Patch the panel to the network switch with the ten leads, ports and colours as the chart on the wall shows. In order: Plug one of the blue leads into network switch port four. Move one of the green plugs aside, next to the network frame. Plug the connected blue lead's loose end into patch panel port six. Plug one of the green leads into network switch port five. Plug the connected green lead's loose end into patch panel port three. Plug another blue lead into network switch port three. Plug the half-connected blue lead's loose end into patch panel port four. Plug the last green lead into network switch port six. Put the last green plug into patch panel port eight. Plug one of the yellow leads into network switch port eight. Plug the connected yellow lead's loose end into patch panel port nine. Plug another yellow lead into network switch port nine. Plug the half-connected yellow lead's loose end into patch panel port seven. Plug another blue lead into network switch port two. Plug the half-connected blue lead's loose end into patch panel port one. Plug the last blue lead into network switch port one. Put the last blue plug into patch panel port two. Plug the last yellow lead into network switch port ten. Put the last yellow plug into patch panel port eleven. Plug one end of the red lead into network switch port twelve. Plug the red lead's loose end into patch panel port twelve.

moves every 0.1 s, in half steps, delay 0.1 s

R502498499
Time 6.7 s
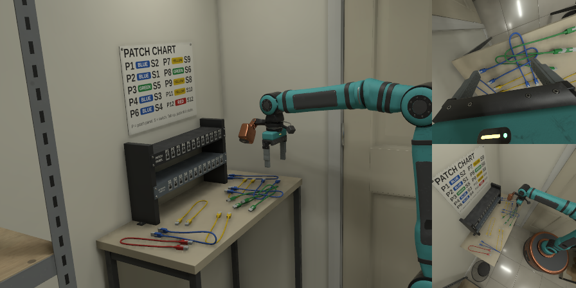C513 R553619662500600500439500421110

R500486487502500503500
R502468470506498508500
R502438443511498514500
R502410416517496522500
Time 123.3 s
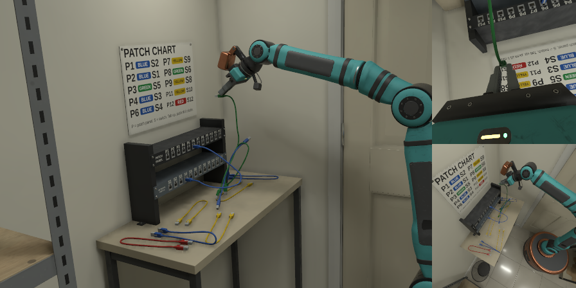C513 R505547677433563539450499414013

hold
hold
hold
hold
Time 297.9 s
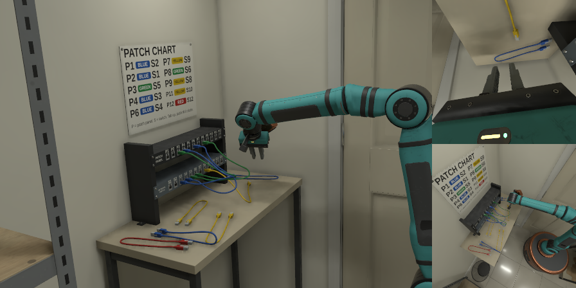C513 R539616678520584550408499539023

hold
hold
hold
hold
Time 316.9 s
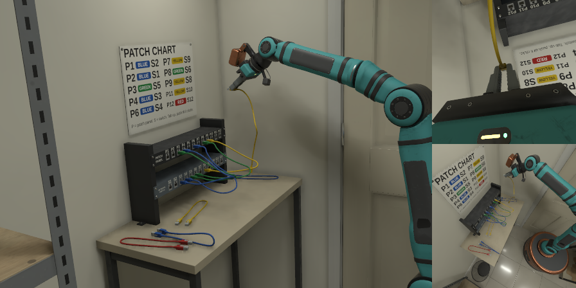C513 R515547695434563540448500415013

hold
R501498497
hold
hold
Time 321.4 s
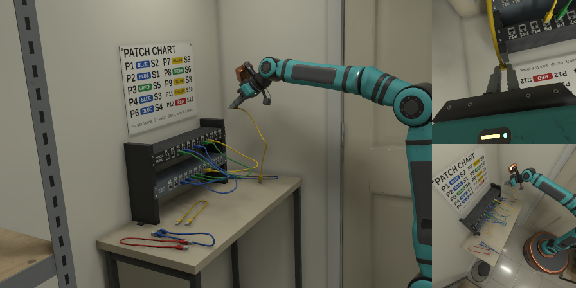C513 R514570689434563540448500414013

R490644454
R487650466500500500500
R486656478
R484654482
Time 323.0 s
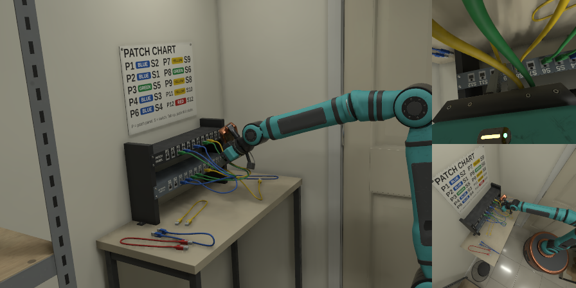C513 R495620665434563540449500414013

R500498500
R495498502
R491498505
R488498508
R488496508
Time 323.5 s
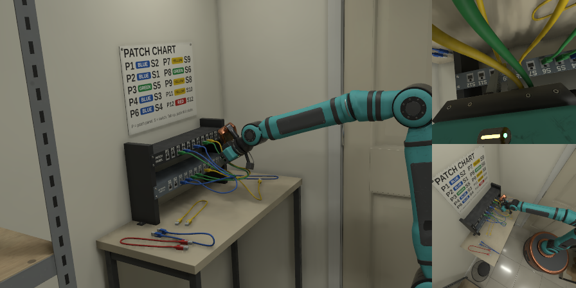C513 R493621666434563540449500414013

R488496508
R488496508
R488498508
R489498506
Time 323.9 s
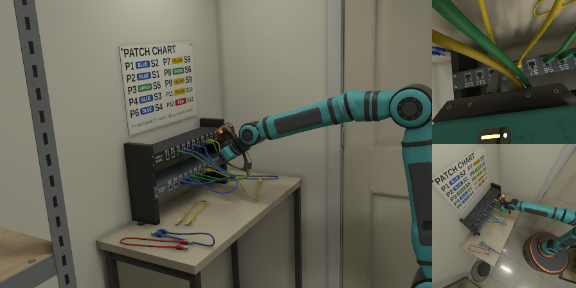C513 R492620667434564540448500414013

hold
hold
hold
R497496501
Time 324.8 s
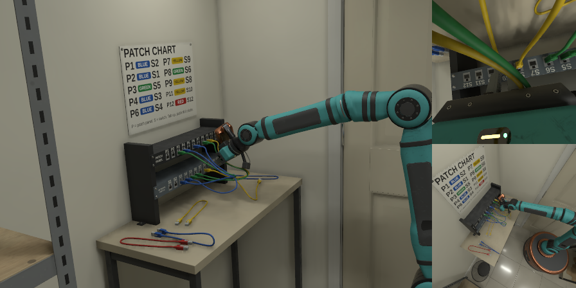C513 R490621668434563540449500414013

R483498510
R483498510
hold
R495498502
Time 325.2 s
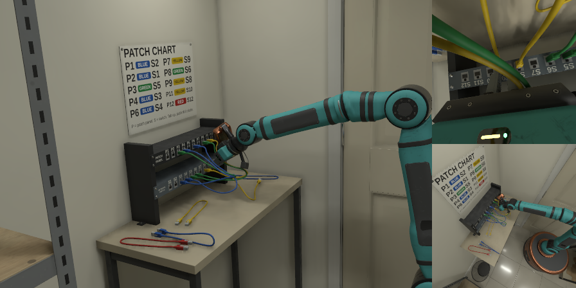C513 R489620668434564540448501414013

R501498498
R503498497
R504498495
hold
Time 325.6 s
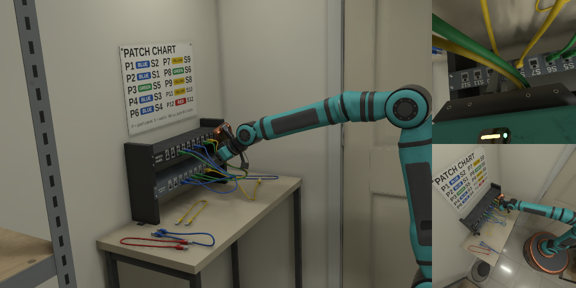C513 R489621668433563540448500414013

hold
R504498495498500499510
hold
R503496497
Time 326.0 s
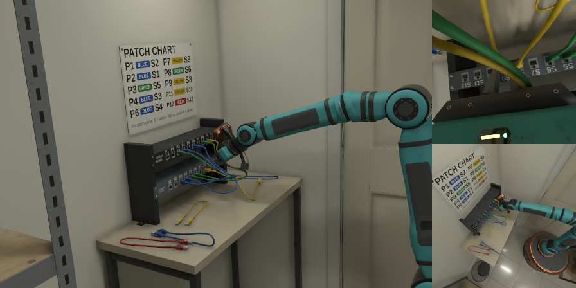C513 R490620668433563540448500414023

hold
R502494501
R511478496
R521460496
R544452520
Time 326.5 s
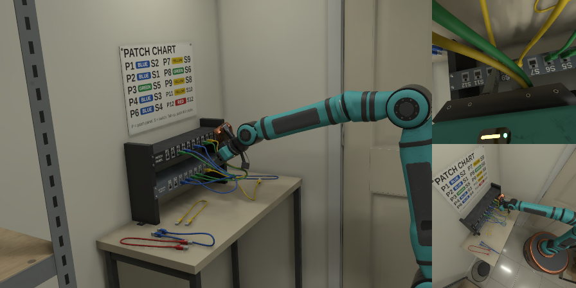C513 R490619667433563540449500414023

R568456550499502497500
R590468577497510497500
R604478586495522496500
R599488569494536493500
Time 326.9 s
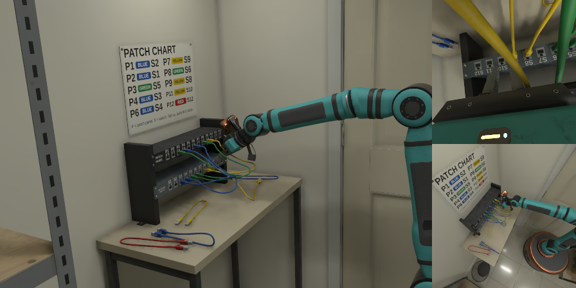C513 R501613675435564541446500416023

R585498545493550491500
R574502524491560488500
R573504513489572488500
R578504509488582489500
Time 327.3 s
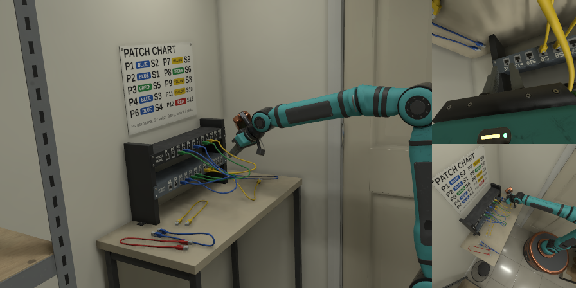C513 R514613683450569552427499432023

R582506507485590490500
R586506507484596491500
R587506506481598493500
R588506504481600495500
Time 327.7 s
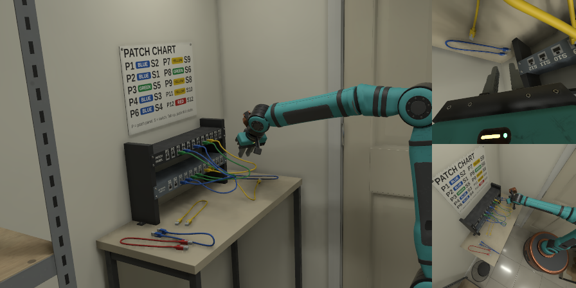C513 R526615684481576562404499472023

R587508504480598498500
R582508503482594499500
R568506501484580500500
R553504500488562501500
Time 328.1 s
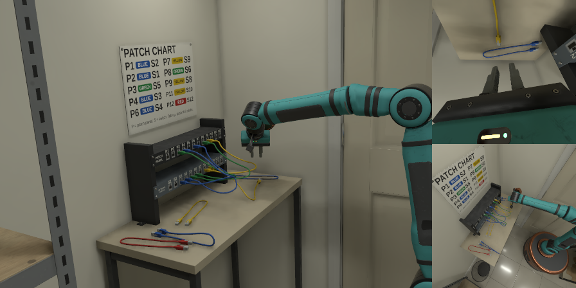C513 R539616685512583555403498523023

R534502499492540500500
hold
hold
hold
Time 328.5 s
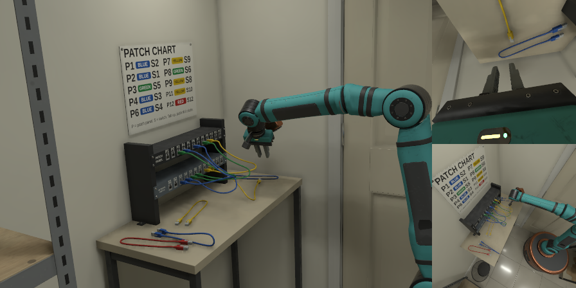C513 R545617685523585547410500544023

hold
hold
hold
E508500
E531500
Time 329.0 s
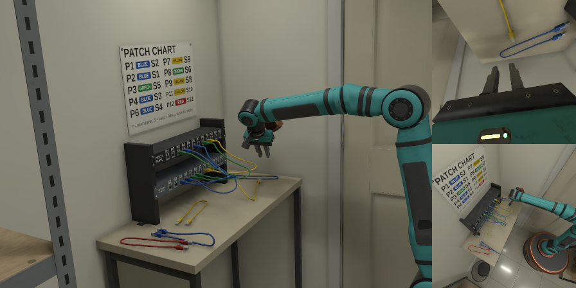C513 R545617685524585547410500545023

E564500
E596500
E617500
E620500
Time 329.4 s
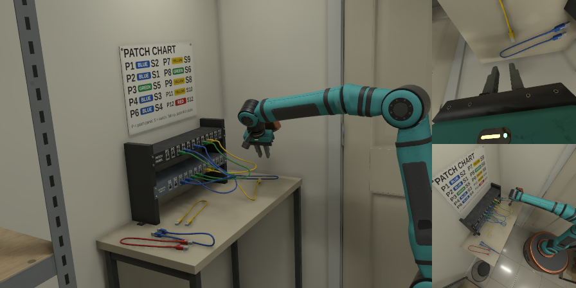C513 R545617685524585547410500545023

E604500
E572500
hold
hold
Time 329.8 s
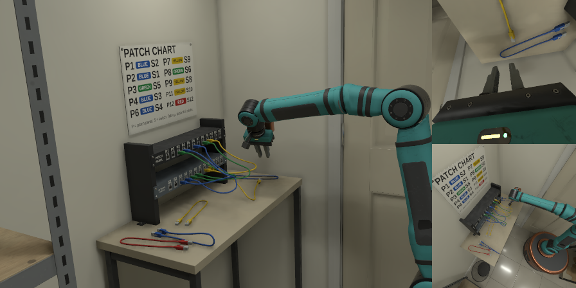C513 R545617685524585547410500545023

hold
hold
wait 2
R500502500501498502497
R496522504506494508500
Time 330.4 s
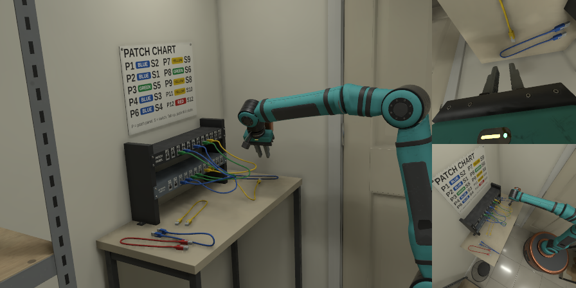C513 R545617685524585547410500544023

R489550510512486516500
R479586517521478525500
R473612522523474531500
R474618526521476528500
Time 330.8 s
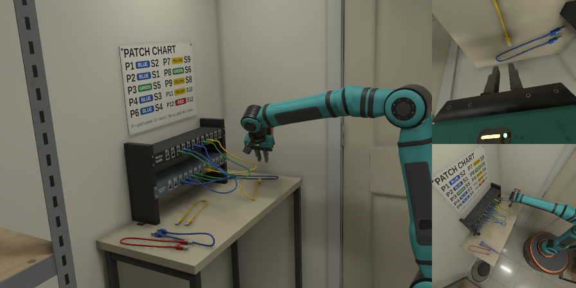C513 R542626687513583554408490537020

R478608528514484520500
R486586526
R490564520
R496538514
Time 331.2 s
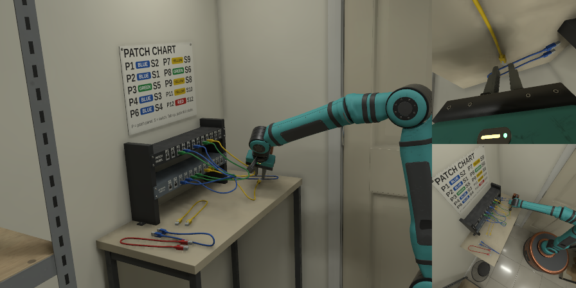C513 R539642691500579561407478528020

R500518506501498502480
hold
hold
hold
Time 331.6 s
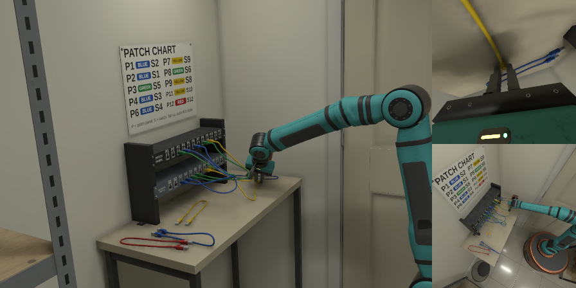C513 R538646693499579561407477528013

hold
hold
R500474500502498499500
R499444498502494499500
R491404492501480498500
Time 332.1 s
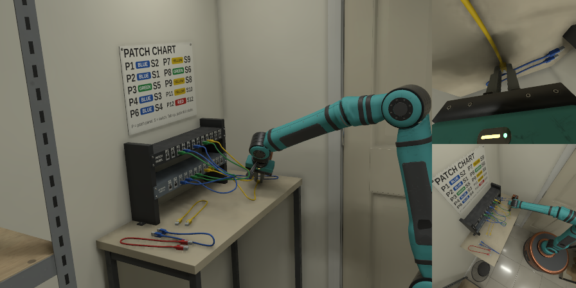C513 R538643693498579561407477527013

R485376484498464494500
R471352475497442490500
R460342467499422486500
R453332462500408484500
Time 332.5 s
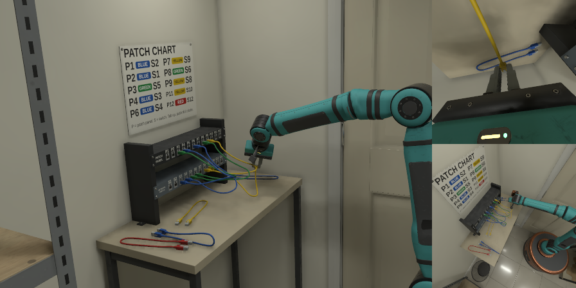C513 R534623690487580558402482502013

R447328455504400484500
R437334447504400484500
R427346437505404487500
R411374424506414490500
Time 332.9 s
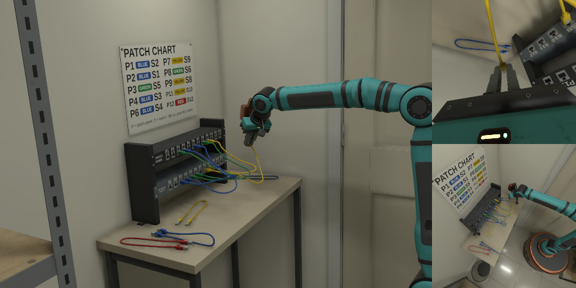C513 R525597682467582547413492452013

R400404413507426492500
R392438403506442495500
R388464397504456495500
R387482395503466497500
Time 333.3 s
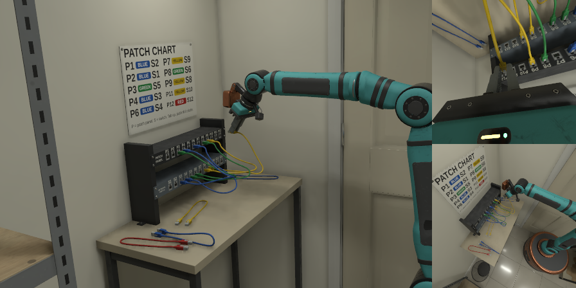C513 R509585668456582536434498425013

R388496396503472497500
R399512409503476498500
R413530425502480499500
R437546451
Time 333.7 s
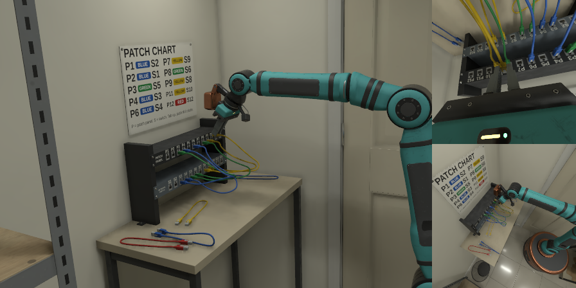C513 R493586654453582531446500416013

R459552474
R481540488
hold
hold
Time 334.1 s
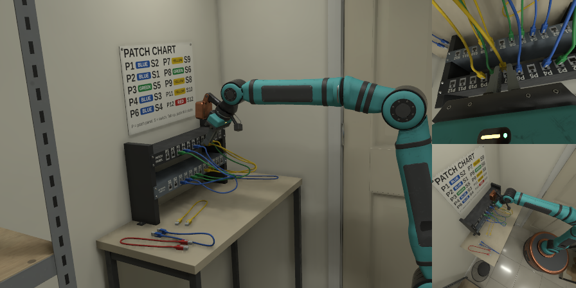C513 R487593651451582529448500415013

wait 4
R503498501
R504498502
hold
hold
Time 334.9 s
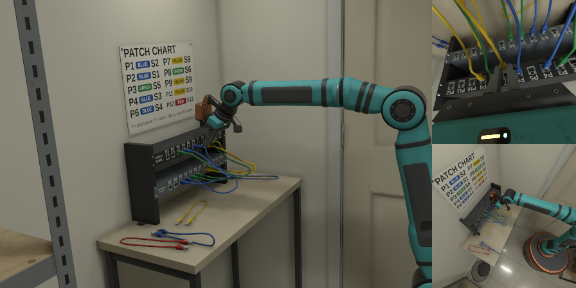C513 R487593651451582529448500415013

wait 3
R500496500
R495494503503500501500
R491494505504500502500
R490494506
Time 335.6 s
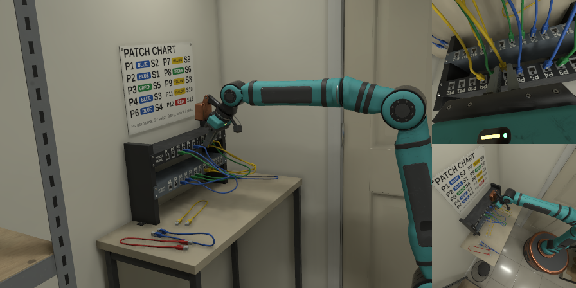C513 R487593651451582530448500415013

R490496506
R489496509
R489496509
R489496509
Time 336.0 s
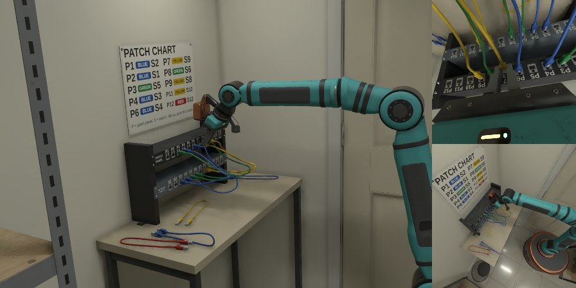C513 R485593652451581531448501415013

R490496506
R491498505
hold
hold
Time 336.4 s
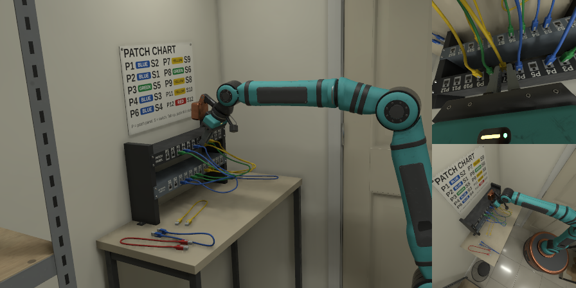C513 R483593653451582531448501415013

hold
R498498501
R494498506
R489498509
R486498511
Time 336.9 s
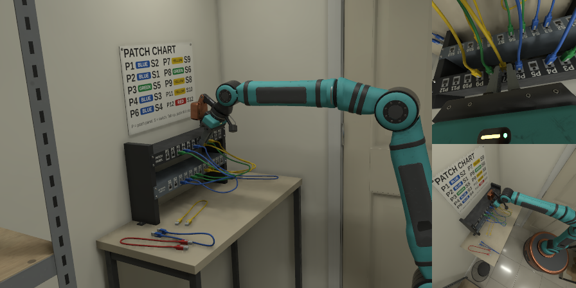C513 R483593654451582530448501415013

R485498509
R486498508
R491498505
R497498502
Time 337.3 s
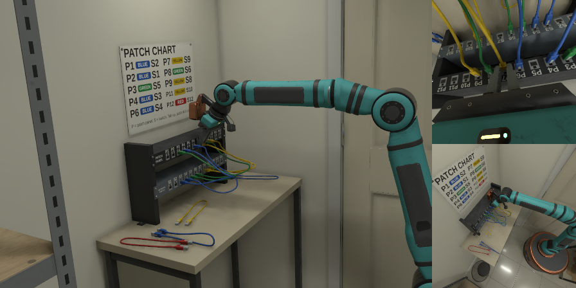C513 R482593654452582530448501415013

R502498499
R506498499
R508498498
hold
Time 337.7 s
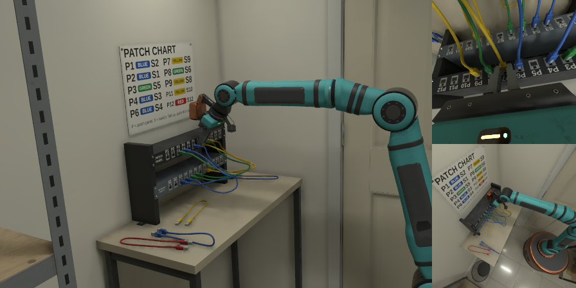C513 R482593654451581531448501415013

hold
hold
R503496498500500500500
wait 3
R503496501
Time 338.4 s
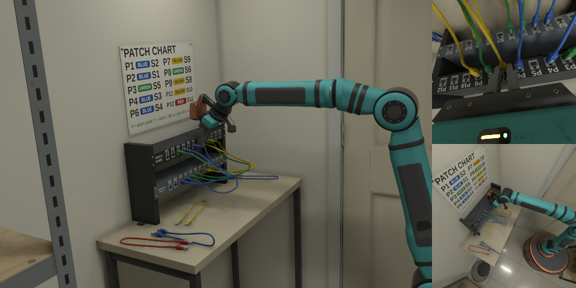C513 R482593654450581531448501414013

hold
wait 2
R503498498500500500510
hold
hold
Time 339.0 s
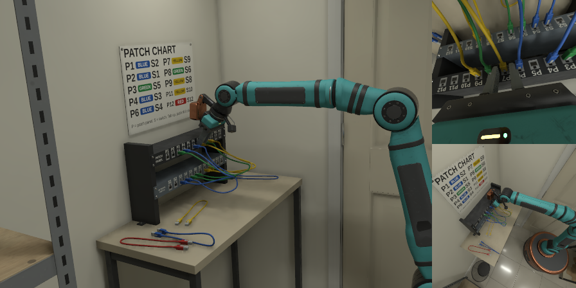C513 R482593654450581531448501414023

hold
R503492498
R517476490
R531458474
R541444445
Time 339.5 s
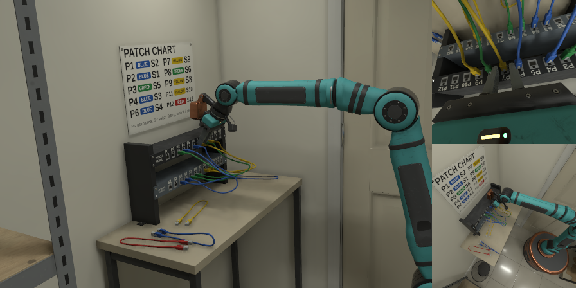C513 R483590653450581531448501414023

R546442414499500498500
R542454376498500497500
R536470352
R532480333498500497500
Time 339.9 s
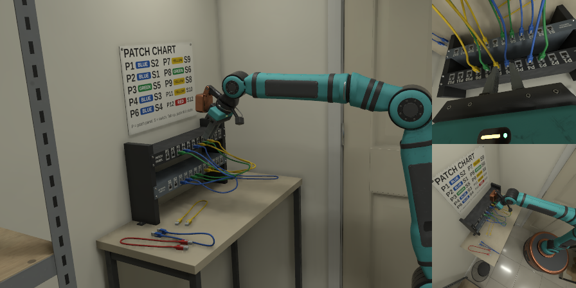C513 R490583636451582530448501414023

R529486328498500497500
R530486325495500496500
R529488325495500496500
R529488325495500496500
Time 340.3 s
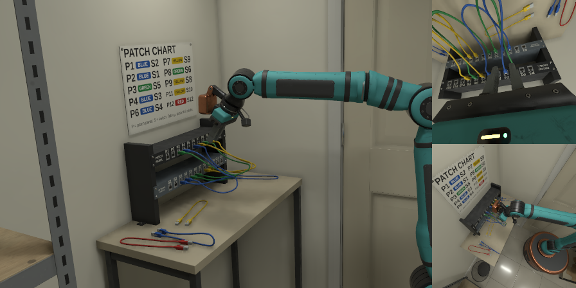C513 R494581609453583530448501415023

R531488324
R531488324495500496500
R529486325
R529488332
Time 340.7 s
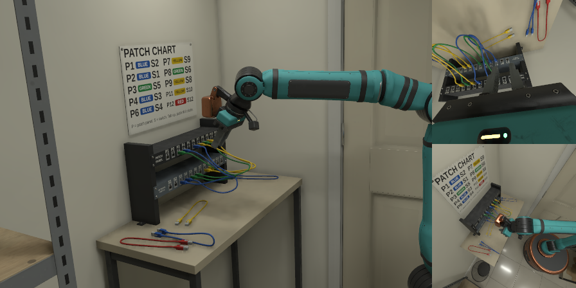C513 R498580582454584528448501415023

R525490346498500497500
R523490373
R517492405496498498500
R511494442
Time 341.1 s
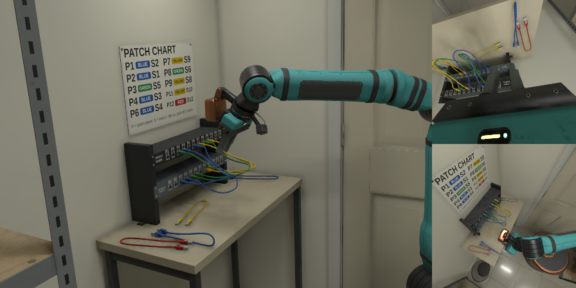C513 R501578560455585528448501415023

hold
R504498488499500498500
hold
hold
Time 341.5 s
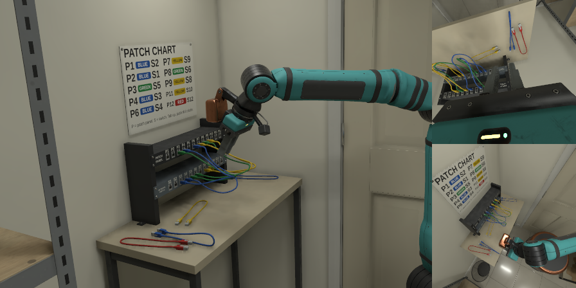C513 R502578557456586527448500415023

hold
hold
hold
R504496502
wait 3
R503502501500500500517
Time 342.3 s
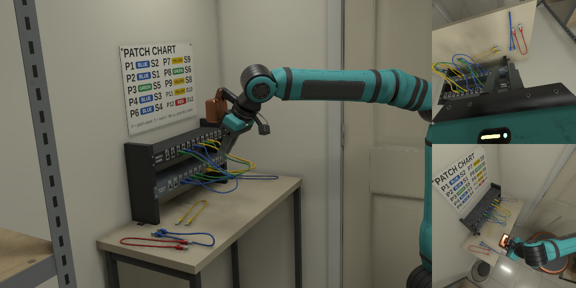C513 R502578557456586527448500415023

R493522500496500498500
R480550498493502492500
R461592493489504486500
R447626490486504478500
